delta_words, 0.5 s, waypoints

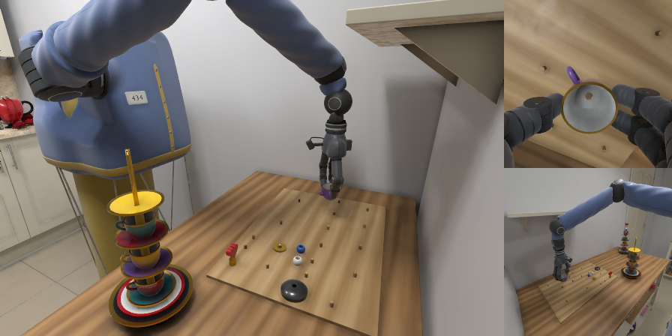R 246 359 789, 1 100 0, 5 0 100, 47, tips 0 -35 176, 15 34 178, -15 35 178. Base. Camera 475, 0 35 94, 100 1 0

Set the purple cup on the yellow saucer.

R left 142 up 113 near 76 tipaway 0 close 15t500509498i500494499m500492498 B500500500
